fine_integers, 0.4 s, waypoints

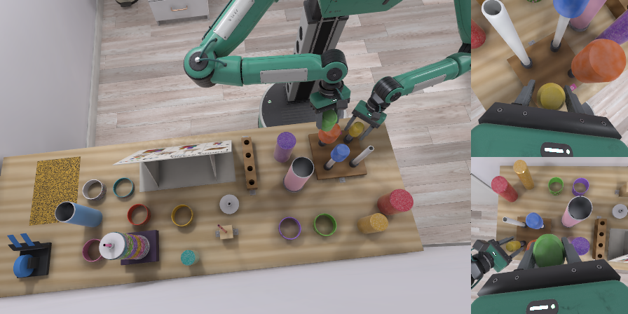R 485 -154 1114, 38 9 -92, 24 -97 0, 50. L 450 18 907, 36 -34 -87, -68 -74 1, 60. Base. Camera 871 -460 1975, -33 -1 -95, 10 99 -4
48542,-15391,111424,-30096,-3612,-6139,5041,45024,1834,90669,26677,-10372,7004,5963,0,0,0

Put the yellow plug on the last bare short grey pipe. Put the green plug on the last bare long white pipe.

48555,-15371,111430,-30098,-3614,-6145,4947,44987,1851,91567,26679,-10375,7016,5985,7,-12,1
